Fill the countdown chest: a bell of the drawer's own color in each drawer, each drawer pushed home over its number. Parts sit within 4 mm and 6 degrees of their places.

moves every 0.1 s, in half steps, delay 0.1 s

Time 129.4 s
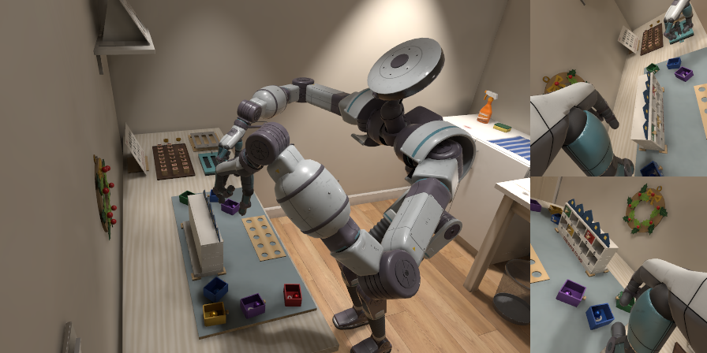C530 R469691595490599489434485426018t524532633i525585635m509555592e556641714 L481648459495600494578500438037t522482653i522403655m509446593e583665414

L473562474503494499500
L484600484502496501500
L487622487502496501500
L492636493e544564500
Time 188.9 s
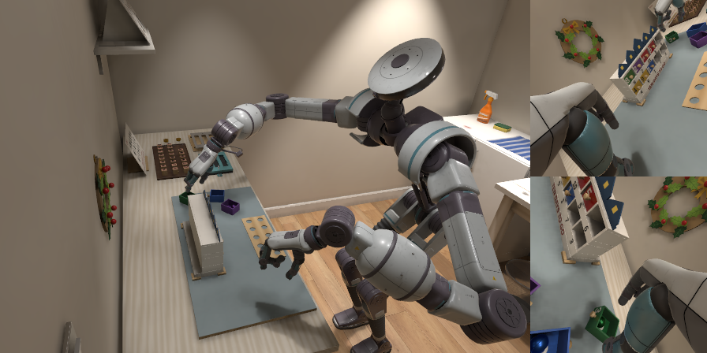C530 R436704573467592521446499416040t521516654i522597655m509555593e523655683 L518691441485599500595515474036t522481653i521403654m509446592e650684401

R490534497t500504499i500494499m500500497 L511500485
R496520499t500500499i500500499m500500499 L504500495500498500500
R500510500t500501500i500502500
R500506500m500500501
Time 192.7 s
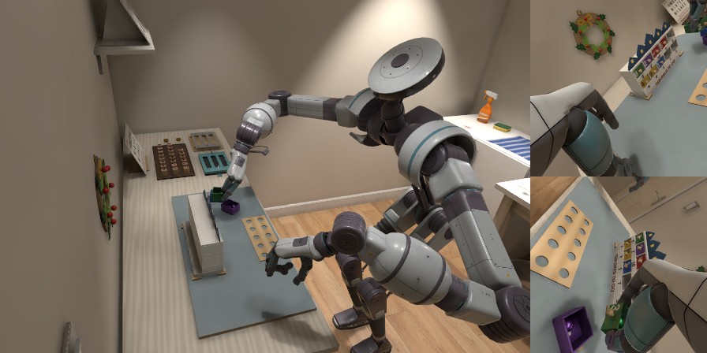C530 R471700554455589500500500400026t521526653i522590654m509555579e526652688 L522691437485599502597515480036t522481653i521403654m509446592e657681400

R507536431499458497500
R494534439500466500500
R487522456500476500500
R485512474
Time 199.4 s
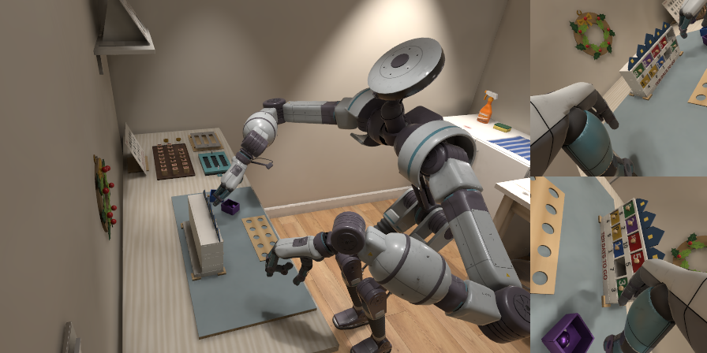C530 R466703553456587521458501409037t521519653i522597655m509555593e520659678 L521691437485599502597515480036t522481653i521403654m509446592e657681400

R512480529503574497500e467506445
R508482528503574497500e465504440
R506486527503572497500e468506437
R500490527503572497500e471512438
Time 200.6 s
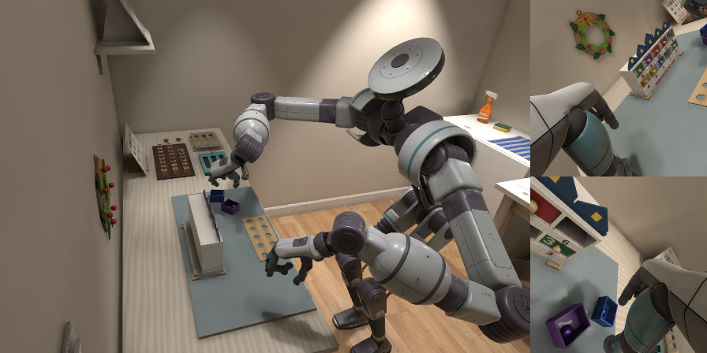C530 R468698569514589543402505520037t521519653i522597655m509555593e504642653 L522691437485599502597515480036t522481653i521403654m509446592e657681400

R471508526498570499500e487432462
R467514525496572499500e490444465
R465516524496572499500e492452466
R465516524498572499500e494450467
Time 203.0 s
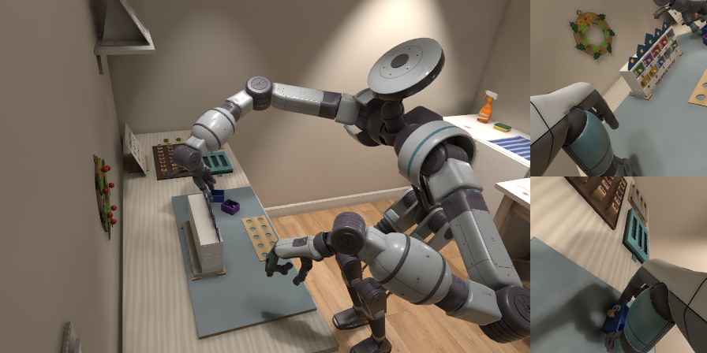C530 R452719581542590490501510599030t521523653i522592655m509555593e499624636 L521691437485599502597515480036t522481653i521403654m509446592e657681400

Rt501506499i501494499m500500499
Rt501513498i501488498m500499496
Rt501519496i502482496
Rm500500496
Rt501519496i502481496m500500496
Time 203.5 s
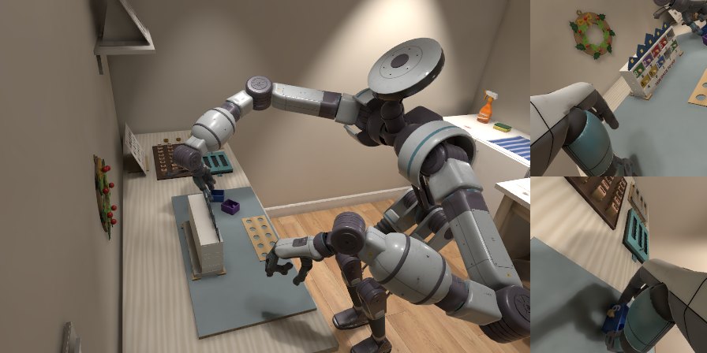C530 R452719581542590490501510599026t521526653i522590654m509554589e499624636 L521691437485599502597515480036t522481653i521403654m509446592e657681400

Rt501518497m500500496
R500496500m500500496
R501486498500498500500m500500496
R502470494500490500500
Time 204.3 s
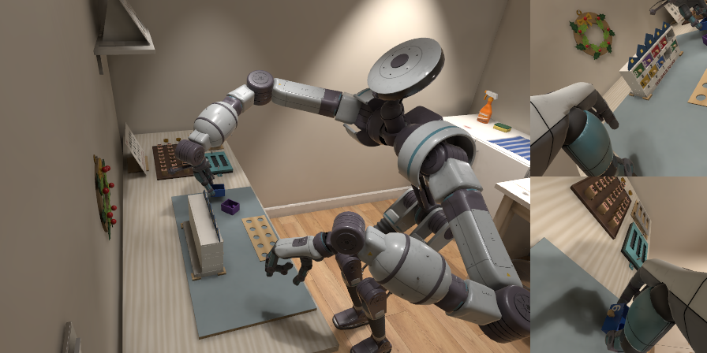C530 R453709579543590498484510598026t521526653i522590654m509554580e500618636 L521691437485599502597515480036t522481653i521403654m509446592e657681400

R515444465500432500500
R520452464501432498500
R518452464500432500500e511454504
R517456466500432500500e513454506
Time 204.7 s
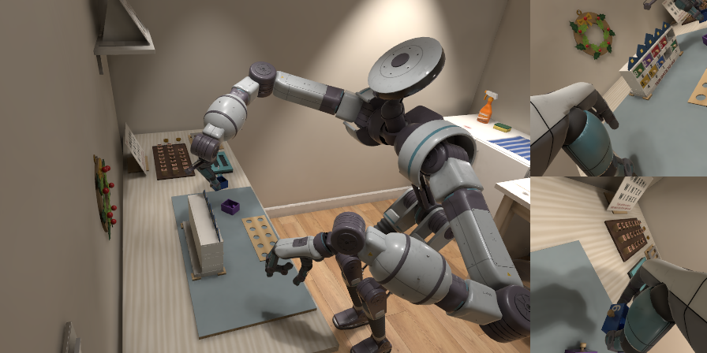C530 R456699573540590518441510580027t521526653i522590654m509556578e501609636 L521691437485599502597515480036t522481653i521403654m509446592e657680400

R519458466500432500500e515456513
R521462467500432500500e515462519
R521468469500432500500e515470526
R521472469500432500500e516474530
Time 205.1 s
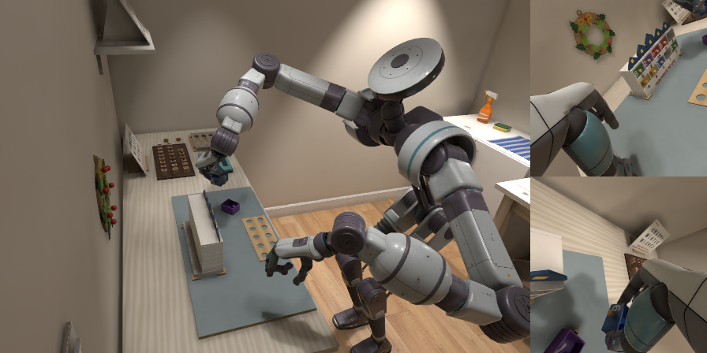C530 R460691567526590535411509544027t521526653i522590654m509556578e504600637 L521691437485599502597515480036t522481653i521403654m509446592e657681400

R521476469500432500500e516478530
R522480469498432499500e518478535
R522486471499432497500e517486539
R521488473498432499500e518492543
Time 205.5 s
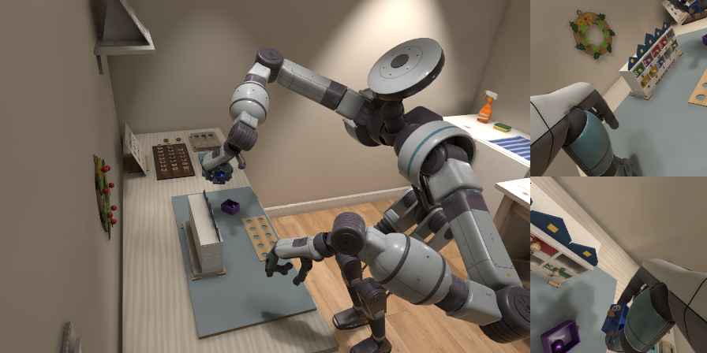C530 R463686561507590544400509498027t521526653i522590654m509556578e507595643 L521691437485599502597515480036t522481653i521403654m509446592e657681400

R521494473498432499500e516500547
R521500475498432499500e517506552
R521502475498432499500e517510552
R521508475498432499500e517514552
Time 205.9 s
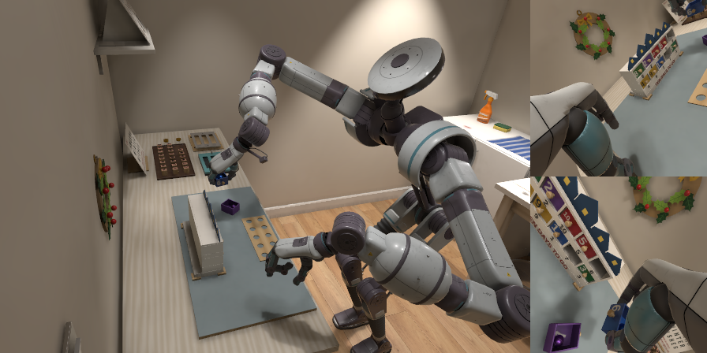C530 R466685555486589543413509452027t521526653i522590654m509556578e510594651 L521691437485599502597515480036t522481653i521403654m509446592e657681400

R519512474498432499500e516518549
R518518476499432497500e516520549
R518520476499432497500e514528549
R516522478499432497500e510550554
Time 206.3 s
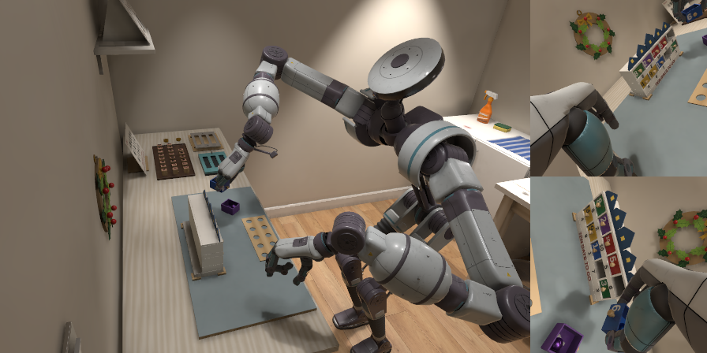C530 R469687549468589532445510417027t521526653i522590654m509556578e513596660 L521691437485599502597515480036t522481653i521403654m509446592e657681400

R514524477498432499500
R509524478496432499500
R505524477499432497500
R502520475499438497500
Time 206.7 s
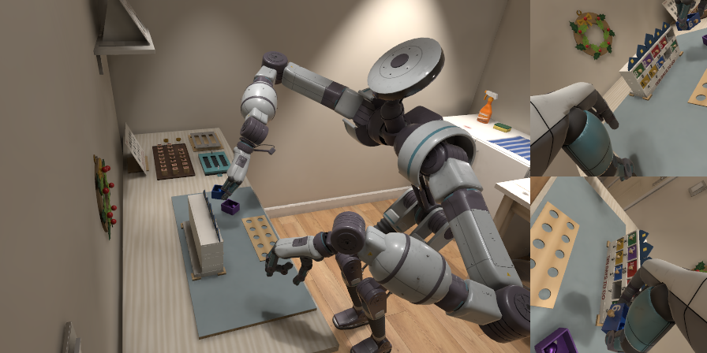C530 R472691544456589513489509401027t521526653i522590654m509556578e515604668 L521691437485599502597515480036t522481653i521403654m509446592e657681400

R495518475499446497500
R490514480499462497500e493502489
R485510487499476497500e493502489
R488504492
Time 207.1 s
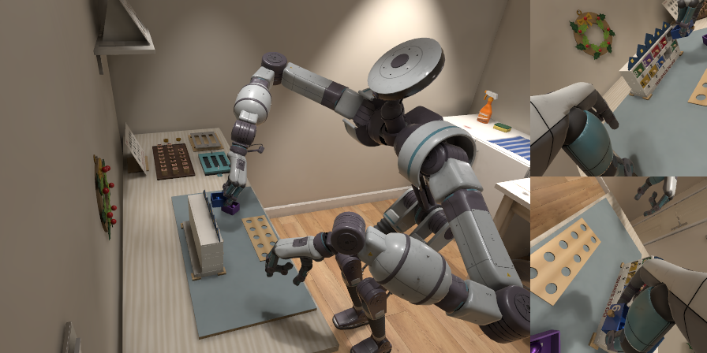C530 R471694539454589498522509403027t521526653i522590654m509556578e514604667 L521691437485599502597515480036t522481653i521403654m509446592e657681400

R492502498499496497500
hold
hold
hold
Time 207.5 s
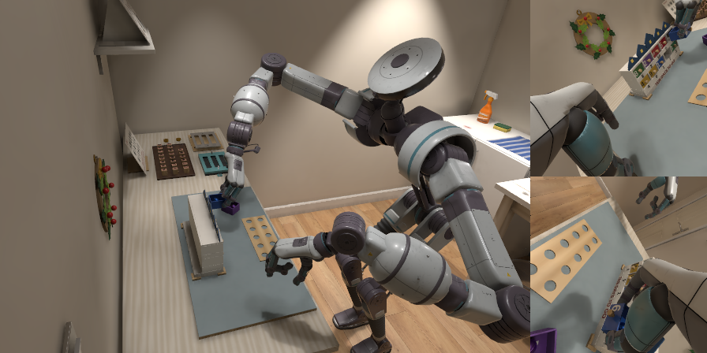C530 R469695538456589496526508404027t521526653i522590654m509556578e513605666 L521691437485599502597515480036t522481653i521403654m509446592e657681400

R501500498
R497500497501498503500
R495500496
R491500495
R491500495
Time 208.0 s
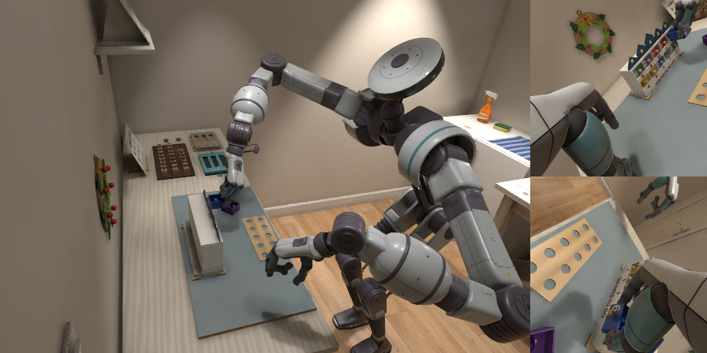C530 R469695538455589496526509404027t521526653i522590654m509556578e513605666 L521691437485599502597515480036t522481653i521403654m509446592e657681400

R489500496
R488500498
R489500496t502518497
R489500496
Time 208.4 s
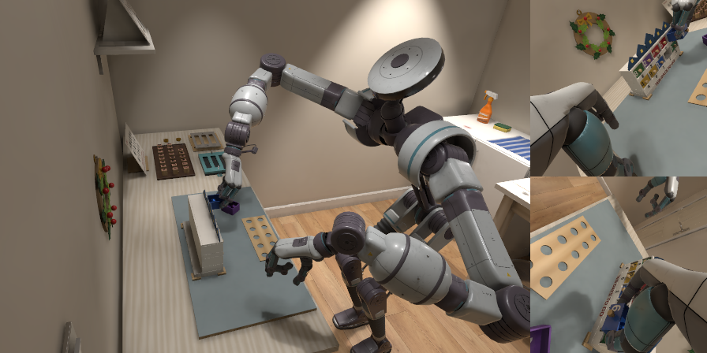C530 R467695537455589496526509404027t521526653i522590654m509556578e512606665 L521691437485599502597515480036t522481653i521403654m509446592e657681400

R489500496
R489500496
R489500496
R490500497
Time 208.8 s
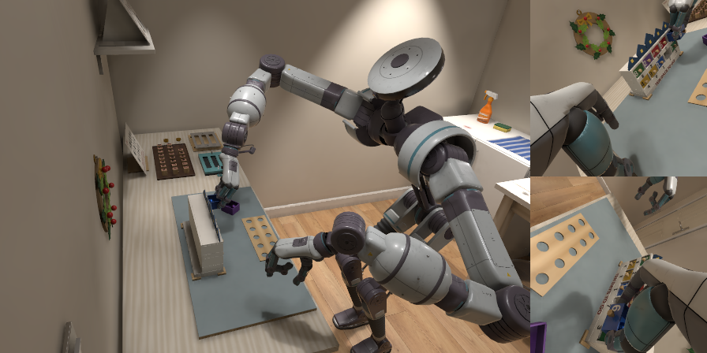C530 R465695536455589496526509404027t522526653i522590654m509556578e512606663 L521691437485599502597515480036t522481653i521403654m509446592e657681400

R490500497
R489498496
R489498496
R489500496e497496491
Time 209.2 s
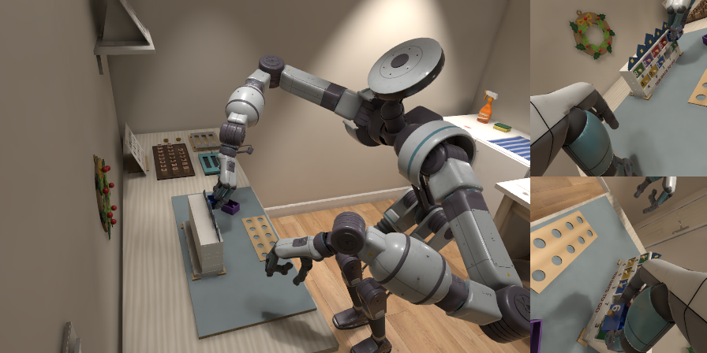C530 R462694535455589496526509404027t522526653i522590654m509556578e511607663 L521691437485599502597515480036t522481653i521403654m509446592e657681400

R490500497
R490500497
R494500498
hold
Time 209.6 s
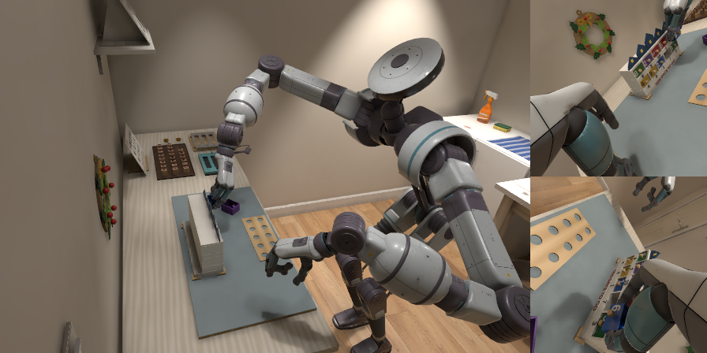C530 R460694535455589496526509404027t522526653i522590654m509556578e510607661 L521691437485599502597515480036t522481653i521403654m509446592e657681400

hold
R498500499t502514498i502486498
Rt500505499i500495499
R498500499t500499500i500501500
hold
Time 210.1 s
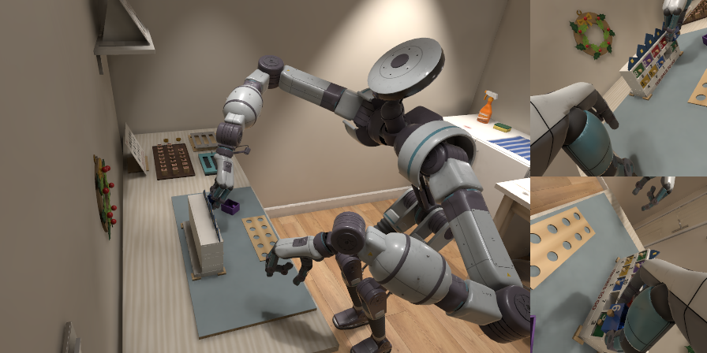C530 R460694534455589496526509404027t522526653i522590655m509556578e510607661 L521691437485599502597515480036t522481653i521403654m509446592e657681400

Rt500499500
Ri500500499
R510500503t500497500i500502500
R518500508t500494500i500505500m500499504
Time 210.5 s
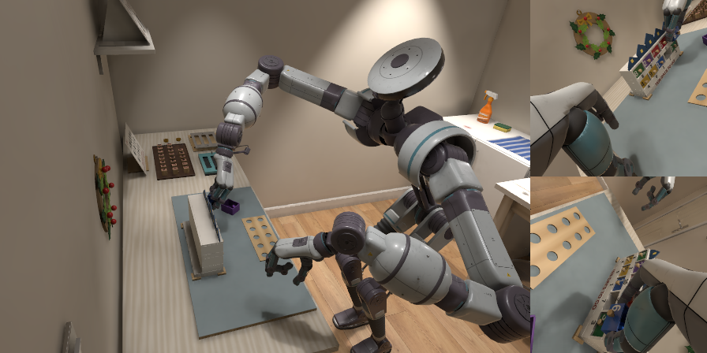C530 R460694534455589496526509404030t522523653i522592654m509556578e510607661 L521691437485599502597515480036t522481653i521403654m509446592e657681400

R529500514498502499500i500506501m500498509
R534500519t500497500i500503500m500498509e515492526
R531500527496506501500m500499509
R523500533492508504500t500501500m500500506
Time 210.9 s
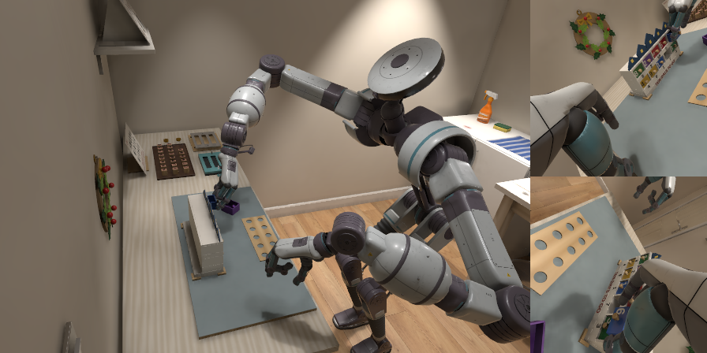C530 R465695537455589496525508404037t522518653i522598655m509554586e512606664 L521691437485599502597515480036t522481653i521403654m509446592e657681400

R515504538491512503500
R506504540488512505500m500501502
R500504534491512503500
R494504525492508504500e516514528
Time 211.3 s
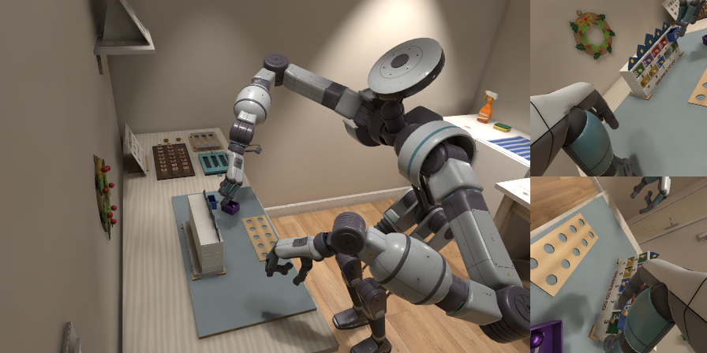C530 R468695544452588494518503402036t522519653i522597654m509554592e517608674 L521691437485599502597515480036t522481653i521403654m509446592e657681400

R486502510e506500508
R479502500497502501500
R470500490
R464500486
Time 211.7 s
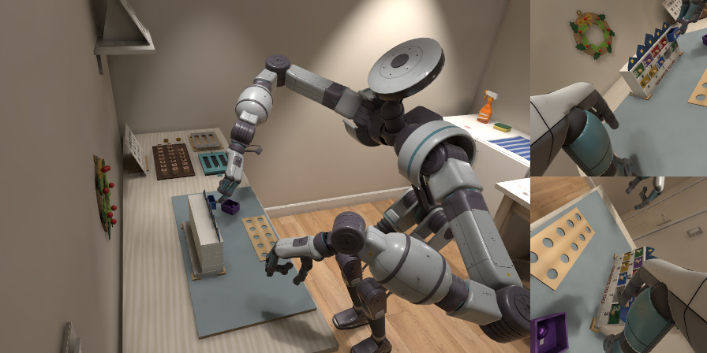C530 R466695547450586492514499401037t522519653i522597654m509555592e519609677 L522691437485599502597515480036t522481653i521403654m509446592e657681400

R466500487
R475502492
hold
R496500499
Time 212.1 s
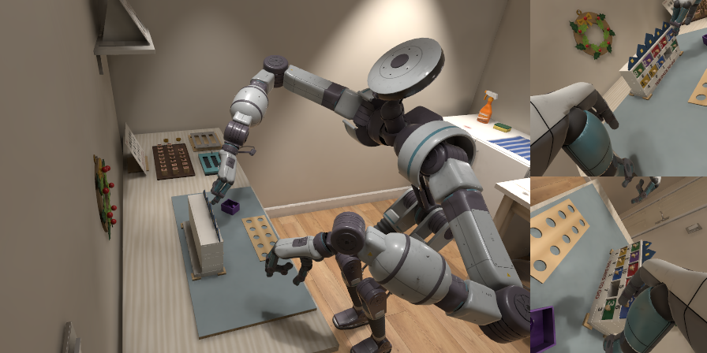C530 R459696545450587492514499401037t522519653i522597654m509555592e517609673 L521691437485599502597515480036t522481653i521403654m509446592e657681400

hold
hold
hold
R503496511501502498500 L494502513500496500500
R508492528501506496500i499500501 L488504530501492498500
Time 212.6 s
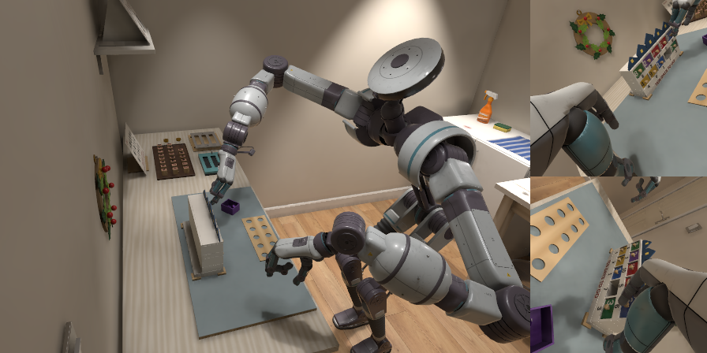C530 R459696544450586492514499401036t522519653i522597654m509555593e516609673 L521691437485599502597515480036t522481653i521403654m509446592e657681400

R508486555501512492500e530522552 L476506562499484497500
R506482580498520487500 L466508588495478496500
R504478606497526482500 L454510616493472496500
R501474622496530480500 L448512628493468496500
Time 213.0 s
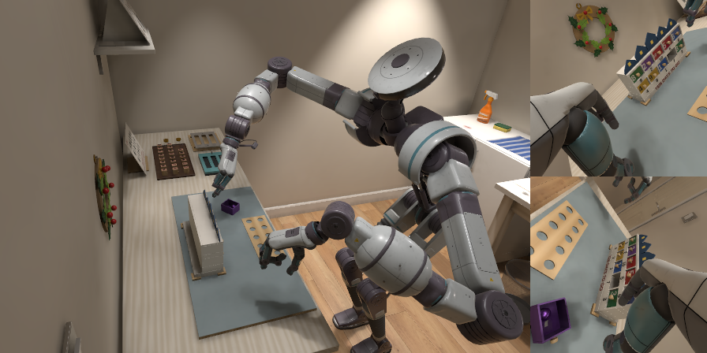C530 R461693556456590497504498400036t522519653i521597655m509555593e522612682 L516693449487599499599513492036t521481653i521403654m509446592e647687403

R499472628497530478500e577512586 L445512632495464496500
R499472628495530477500e578516578 L445512632495464496500
R497470627495532477500e581530576 L445512632496464494500
R496474629492532479500e582548572 L445514633494466494500
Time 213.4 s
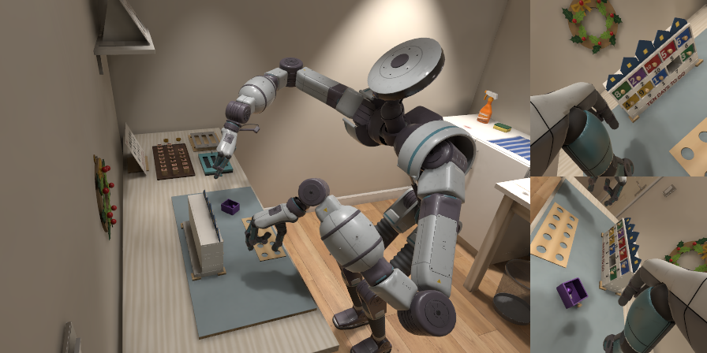C530 R461687582469595501483496402036t522519653i521597655m509555593e537616699 L506696474490599494598510516036t521481653i521403654m509446592e617701416

R494474630492532479500 L445514633494466494500
R495476627492532480500 L448514628496466494500
R497478602492526485500 L458510606497472495500e388496592
R498484577493520489500 L468508580497478495500e409438523
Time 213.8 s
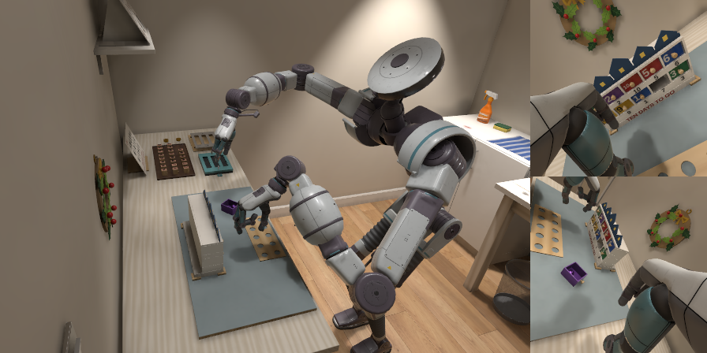C530 R461682608483599500461494408036t522519653i521597655m509555593e553624712 L495699500497599491592507538036t521481653i521403654m509446592e587707438

R498486558494516492500 L475508557497482497500e418388474
R499486556496514492500 L478510550499484497500e424374469
R498488558496514492500 L475510559499484496500e419372491
R499488563494516492500 L468508574501480496500e410370517
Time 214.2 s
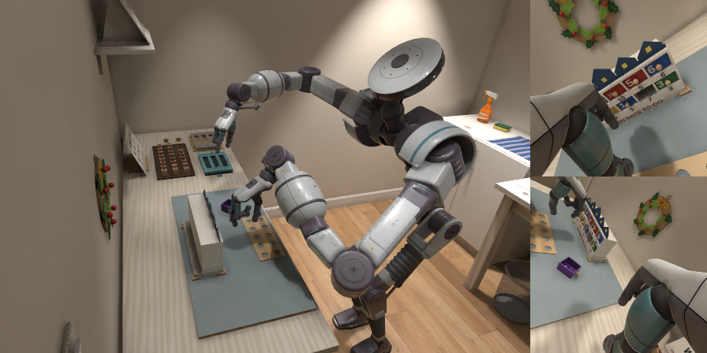C530 R461680618488599498452492413036t522519653i521597655m509555593e562628718 L491700511499599488587506548036t521481653i521403654m509446592e570691440

R498490565492516491500 L464510581501478496500e407374542
R498490558494514492500 L459514594502474494500e403382572
R497492543496510494500 L453516607500468494500e399388606
R498494525499506497500 L447516620500466494500e403398633
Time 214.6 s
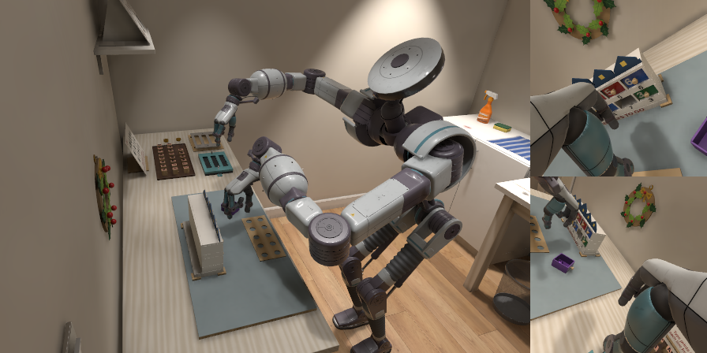C530 R461677632494600494442492419036t522519653i521597655m509555593e569632721 L483703530505599489577503563036t521481653i521403654m509446592e551666447

L446520623500466494500e418410644
R499498502500502500500 L449522618502468494500e435414643
L456524604501470496500e452430636
L467522576503478499500e471468602
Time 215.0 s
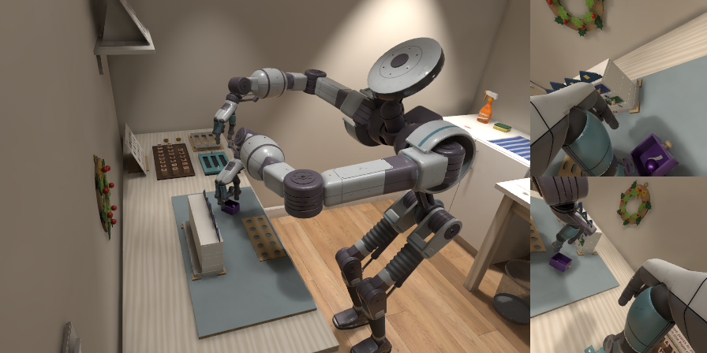C530 R461677634495600493440492420036t522519653i521597655m509555593e571632722 L473707554513599490561500580036t521481653i521403654m509446592e534647475

L480520548503486499500e486496565
R501500498 L489516522502494501500e495508528
L496508507
L499502502
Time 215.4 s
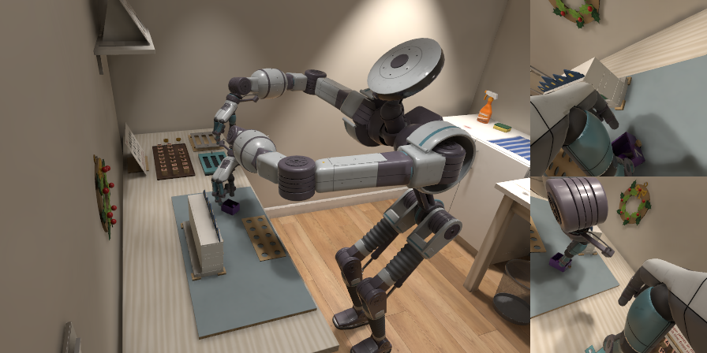C530 R461677634495600493440492420036t522519653i521597655m509555593e571633722 L469711563515599492553499585036t521481653i521403654m509446592e530643491

hold
L500500500500500500500
hold
hold
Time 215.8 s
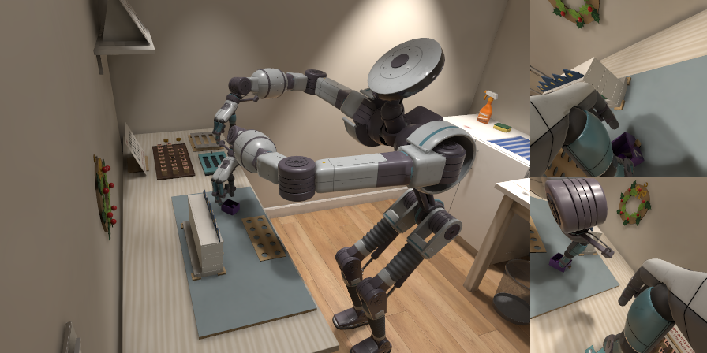C530 R461677634495600493440492420036t522519653i521597655m509555593e571632722 L469711563514599492553499585036t521481653i521403654m509446592e530643491

R500500500 L506500502503498499500
L513498506508498496500
L528494511515498492500
L539492515521496488500e505498472
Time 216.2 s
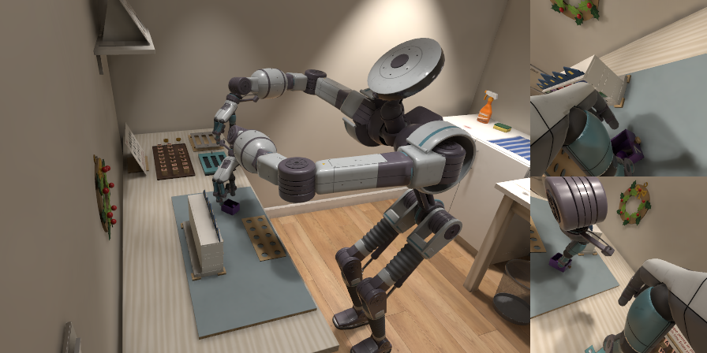C530 R461677634495600493440492420036t522519653i521597655m509555593e571633722 L471711564516599496552495585036t521481653i521403654m509446592e530644490

L544490518524496485500e505484470
L544490518522496484500e505474472
L535492515518496489500e503476478
L522498509511498491500e500480487
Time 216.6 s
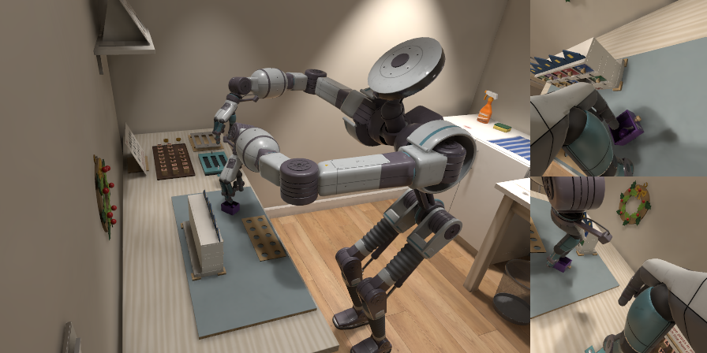C530 R461677634495600493440491420036t522519653i521597655m509555593e571632722 L480709568525596511549478584036t521481653i521403654m509446592e531642485

L509506505e499482496
L504516501503500497500e501486498
L500516500e499484502
L501518498e500488500
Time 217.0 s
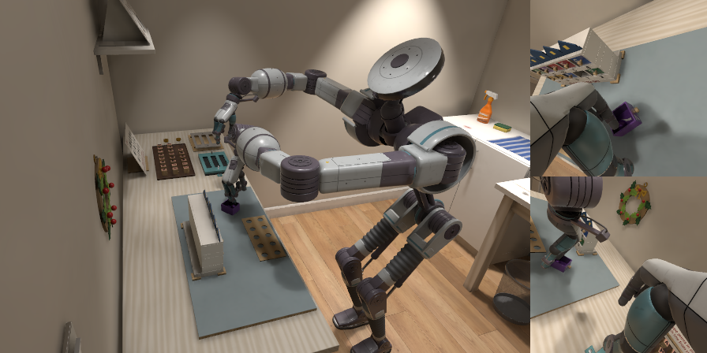C530 R461677634495600493440491420036t522519653i521597655m509555593e571632722 L482710569527595515548473584036t521481653i521403654m509446592e531639483

L500516500e499494502
L498510499
L494506498
L488506498i500498501
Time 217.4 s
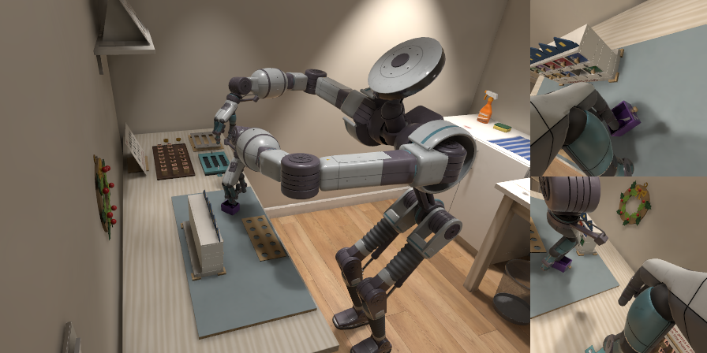C530 R461677634495600493440491420036t522519653i521597655m509555593e571632722 L482712569527595515548474584035t521481653i521405654m509446592e531637484

L484506499i500497501
L482508498i500495501
L484510497
L486510498i500495500
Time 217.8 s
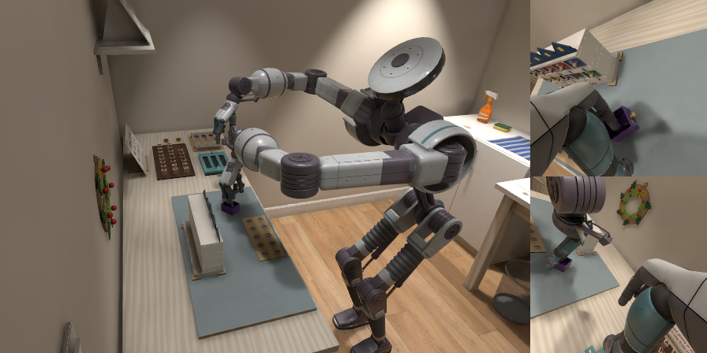C530 R461677634495600493440492420036t522519653i521597655m509555593e571632722 L479712569527595514548474584036t521481653i521404655m509446592e531637484

L486508498
L486508498
hold
L498498499i500501500
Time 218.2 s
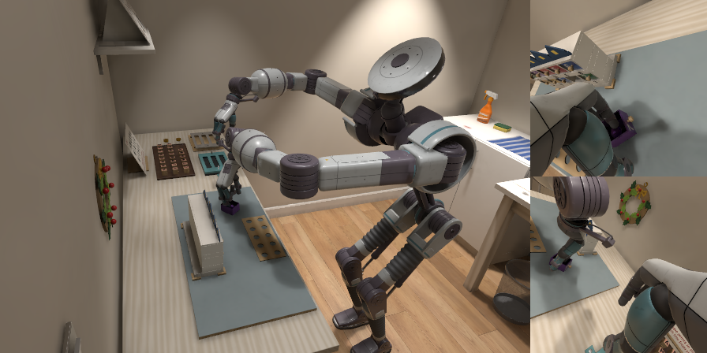C530 R461677634495600493440492420036t522519653i521597655m509555593e571632722 L476714568527595515548473584037t521481653i521401655m509446592e531638485

L500488500
L500478500i500502500
L498472499
L498474499497500501500
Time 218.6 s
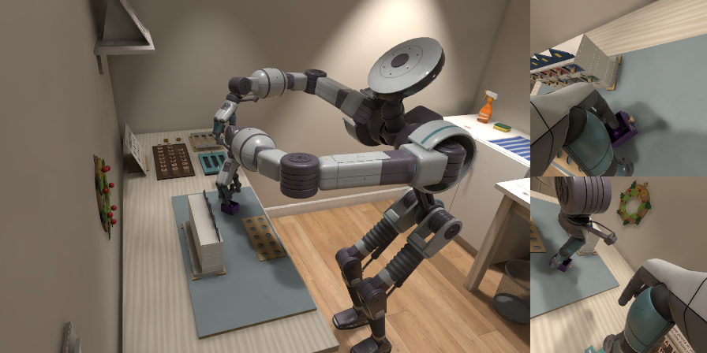C530 R461677634495600493440492420036t522519653i521597655m509555593e571632722 L476711568527595515548473584037t522481653i521402655m509446592e531637485

L492484498492502504500i500501500e496494511
L487498494485502508500e496496518
L478510489477504514500e496494526
L473514485473506519500e494500532
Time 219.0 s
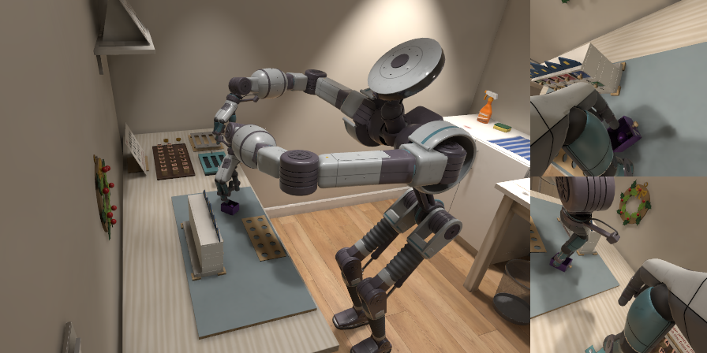C530 R461677634495600493440492420036t522519653i521597655m509555593e571632722 L474709567524597508549481585036t521481653i521403655m509446592e531635487

L478514489476506515500e496512526
L488510492484504512500e496518518
L493504496492502506500e499510508
L497502497495502503500e501504503
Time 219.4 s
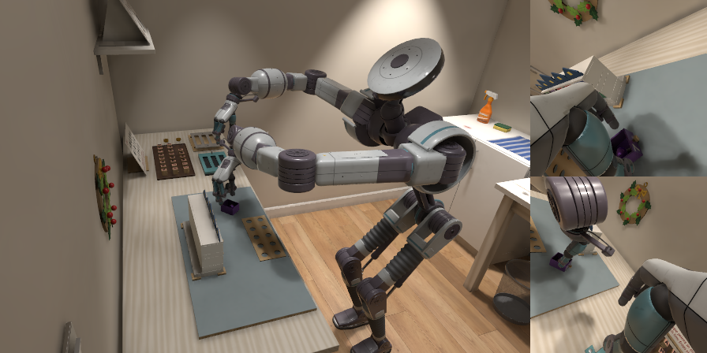C530 R461677634495600493440492420036t522519653i521597655m509555593e571633722 L470711564515599494553498585036t521481653i521403655m509446592e530637492

R500500500
hold
hold
hold
hold
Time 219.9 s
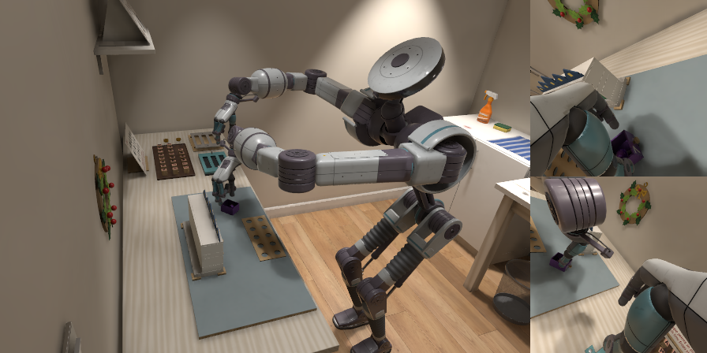C530 R461677634495600493440492420036t522519653i521597655m509555593e571632722 L469711564514599492554499584036t521481653i521403655m509446592e530637492

L500514500500496500500
L500526500502494501500
L502538501
L500534500499496502500t500499500i500502500e501532503
L500524500t500495500i500505500e501528504
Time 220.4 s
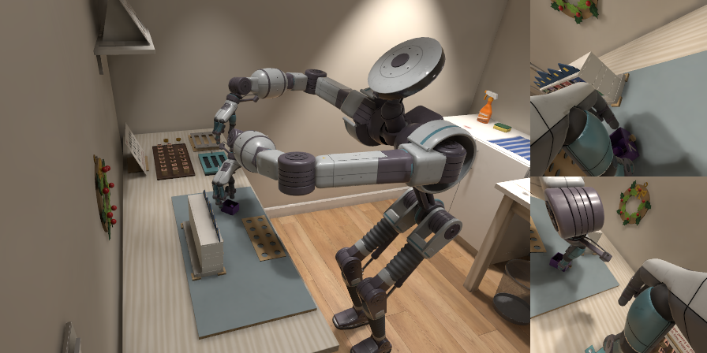C530 R461677634495600493440492420036t522519653i521597655m509555593e571632722 L469716564514599493551498586036t521481653i521403655m509446592e530640493

L500512500
Lt500496500i501505500
L500500500t500497500i501505500
Lt500497500i501505500
